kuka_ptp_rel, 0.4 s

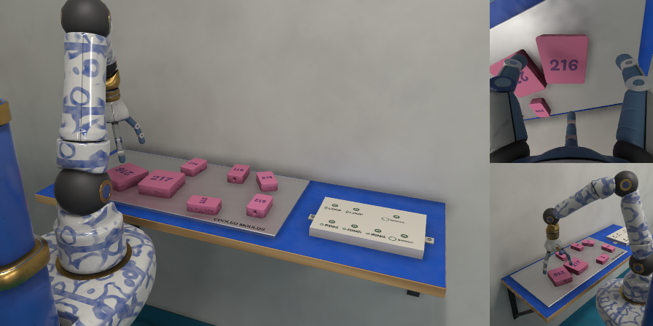R joints -6 14 27 110 -12 58 -2, 422 183 100, 4 -5 -100, 76 65 0, 142, tips 0 -79 147, 69 40 147, -69 40 147. Torso joints 423. Base. Camera -583 -606 584, 85 33 -40, 36 -93 0

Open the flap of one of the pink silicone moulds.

PTP_REL {A1 -0.89, A2 5.74, A3 2.80, A4 -5.41, A5 -5.73, A6 11.20, A7 -19.93}
